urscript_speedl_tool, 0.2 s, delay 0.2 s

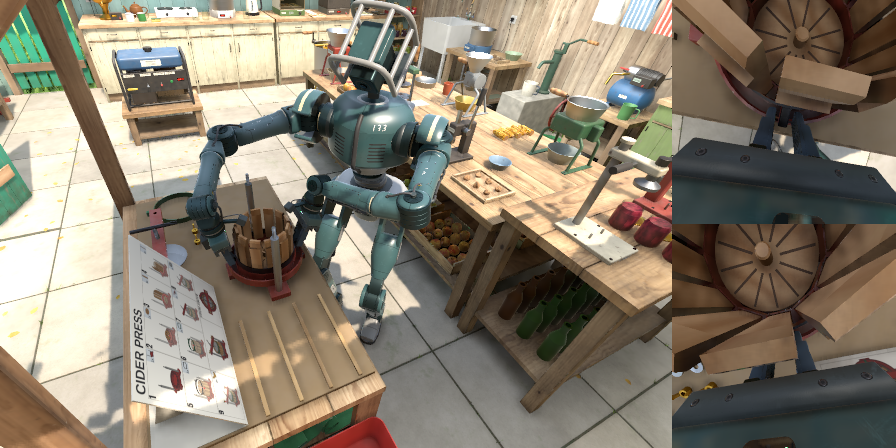R -289 769 748, 19 98 8, 42 -1 -91, 24. L -90 769 841, -32 93 -16, -43 1 90, 24. Base. Camera 846, 3 64 77, 100 -5 0

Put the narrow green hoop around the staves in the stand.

speedl(in_tool([0.002, -0.004, -0.120, 0.00, 0.00, 0.00]), a=5) # right
rq_move(200) # right
speedl(in_tool([-0.004, 0.002, -0.124, 0.00, 0.00, 0.00]), a=5) # left
rq_move(200) # left
set_base([0.000, 0.000, 0.00])
